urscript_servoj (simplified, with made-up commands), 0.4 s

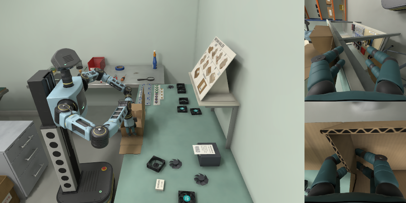R joints 76 42 -81 115 -110 92 169, 443 -123 820, 16 -3 -99, 12 99 -1, 0, tips 21 -9 130, 19 6 127, -19 6 128, -19 -9 129. L joints 53 77 -84 94 -26 58 70, 410 237 771, 5 -89 -45, -2 45 -89, 52, tips 19 34 131, 19 -34 131, -19 -34 131, -19 35 132. Torso joints 588. Base. Camera 509 -1251 1698, 6 87 -49, 100 -8 -3
right: servoj([1.3182, 0.7258, -1.4216, 2.0044, -1.9127, 1.6092, 2.9412])
right: rq_move(255)
right: set_thumb([0.021, -0.009, 0.130])
right: set_index([0.019, 0.006, 0.127])
right: set_middle([-0.019, 0.006, 0.128])
right: set_ring([-0.019, -0.009, 0.129])
left: servoj([0.9259, 1.3423, -1.4724, 1.6459, -0.4616, 1.0138, 1.2226])
left: rq_move(136)
left: set_thumb([0.019, 0.034, 0.131])
left: set_index([0.019, -0.034, 0.131])
left: set_middle([-0.019, -0.034, 0.131])
left: set_ring([-0.019, 0.035, 0.132])
set_torso([0.588])
set_base([0.000, 0.000, 0.0000])

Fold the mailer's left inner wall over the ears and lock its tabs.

right: servoj([1.3030, 0.7285, -1.4340, 2.0162, -1.9420, 1.5850, 2.9596])
right: set_thumb([0.022, 0.004, 0.126])
right: set_index([0.019, -0.010, 0.118])
right: set_middle([-0.019, -0.008, 0.120])
right: set_ring([-0.019, 0.007, 0.120])
left: servoj([1.3127, 1.2769, -1.4135, 1.8948, -1.1084, 1.2559, 1.9320])
left: set_thumb([0.018, 0.034, 0.131])
left: set_middle([-0.019, -0.035, 0.131])
set_base([0.000, 0.000, 0.0002])
